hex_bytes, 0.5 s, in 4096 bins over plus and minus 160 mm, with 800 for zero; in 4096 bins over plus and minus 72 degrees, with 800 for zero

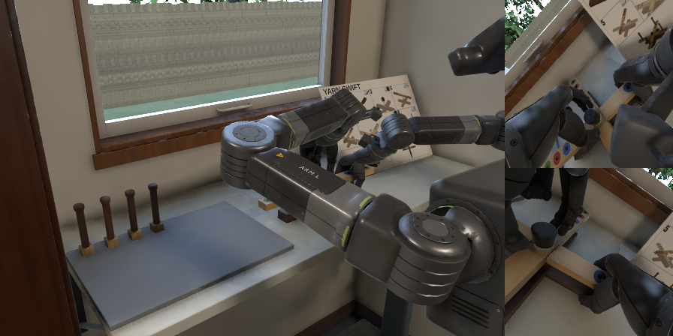R 262 507 1082, -14 98 -11, -61 0 79, 30, tips 15 23 124, 20 68 125, 4 68 125, -13 68 121, -27 65 109. L 177 427 1018, 1 100 0, 39 -1 -92, 40, tips 15 -19 124, 24 -75 125, 6 -74 125, -10 -41 64, -22 -40 59. Base. Camera 1406, 0 37 93, 100 1 0

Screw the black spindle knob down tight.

7F7802801800800800D778008008008008008008008008008078128048008008008037F980280A7FF15EAB27FF7CE8007FD82A80380083E80180081081480A80D811800800800
